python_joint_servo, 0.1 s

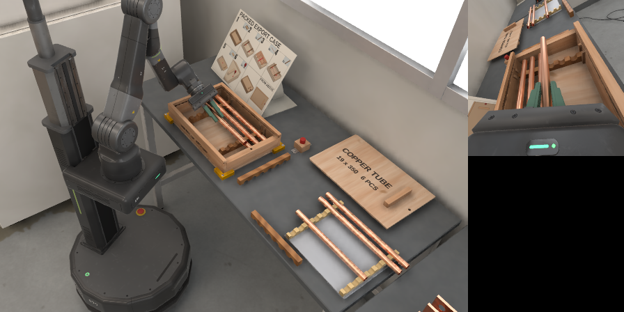R joints -86 36 121 -67 64 -2, 292 317 88, 82 -20 -54, -43 -84 -34, 18. Torso joints 428. Base. Camera 947 -870 1225, -31 64 -70, 89 46 3
arm.servo_j([-1.504, 0.627, 2.108, -1.175, 1.118, -0.029])
arm.gripper.move(0.018)
torso.move(0.428)
base.move(0.000, 0.000, 0.000)

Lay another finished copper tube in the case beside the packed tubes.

arm.servo_j([-1.506, 0.683, 2.117, -1.203, 1.094, 0.038])
arm.gripper.move(0.000)
